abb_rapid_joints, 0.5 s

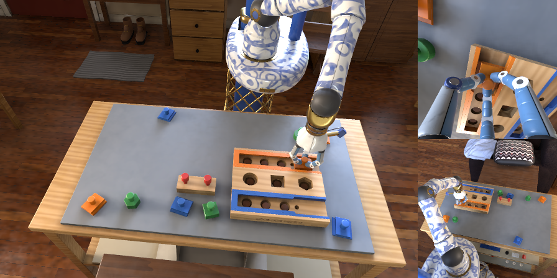R joints -45 53 -42 94 45 52 -1, 543 150 66, 0 3 -100, 97 -24 -1, 11, tips 0 -13 145, 13 7 145, -12 7 145. Torso joints 538. Base. Camera 1153 -103 843, -65 -6 -76, -10 100 1
MoveAbsJ [-45.4,52.9,-42.4,93.7,45.4,51.8,-1.2], vmax, fine, tool0;
g_MoveTo 11.5;
Set_thumb [0.0,-12.7,145.3];
Set_index [12.8,7.1,145.2];
Set_middle [-12.0,6.9,145.0];
Set_torso [537.8];
Set_base [0.0,0.0,0.0];

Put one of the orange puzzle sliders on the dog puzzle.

MoveAbsJ [-40.5,51.7,-42.9,97.1,46.1,50.5,-8.7], vmax, fine, tool0;
g_MoveTo 0.3;
Set_thumb [0.0,5.3,135.0];
Set_index [-11.3,-7.7,128.2];
Set_middle [11.9,-5.2,129.0];
